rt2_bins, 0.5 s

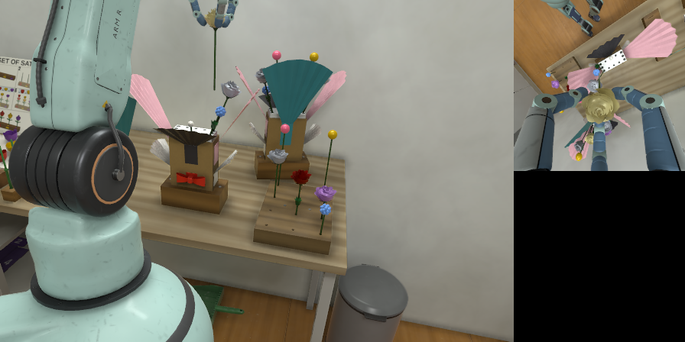R 382 -280 456, -9 4 -99, 100 1 -9, 40, tips 0 -28 146, 24 14 146, -24 14 146. Base. Camera -524 -73 570, 83 -31 -47, -31 -95 7

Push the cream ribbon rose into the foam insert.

0 154 151 65 129 131 128 186 128 128 128 128 128 128 128 128 128 128 128 128
